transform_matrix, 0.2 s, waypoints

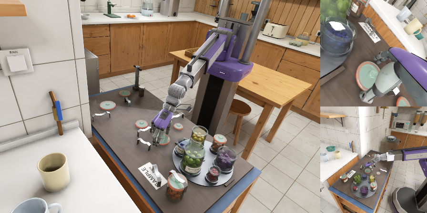R 753 121 32, 0 0 -100, 99 12 0, 89, tips 15 -3 123, 24 101 120, 7 101 123, -8 31 78, -18 32 70. Base. Camera 1367 521 674, -69 -49 -54, -63 77 11
matrix: -0.119 0.993 -0.001 0.753 0.993 0.119 -0.003 0.121 -0.003 -0.002 -1.000 0.032; gripper: 0.089; thumb: 0.015 -0.003 0.123; index: 0.024 0.101 0.120; middle: 0.007 0.101 0.123; ring: -0.008 0.031 0.078; little: -0.018 0.032 0.070
base: 0.000 0.000 0.000

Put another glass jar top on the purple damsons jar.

matrix: -0.119 0.993 -0.001 0.752 0.993 0.119 -0.003 0.122 -0.003 -0.001 -1.000 0.028; gripper: 0.090; thumb: 0.015 -0.006 0.122; index: 0.024 0.100 0.120; middle: 0.006 0.101 0.123; ring: -0.009 0.031 0.078; little: -0.018 0.032 0.071
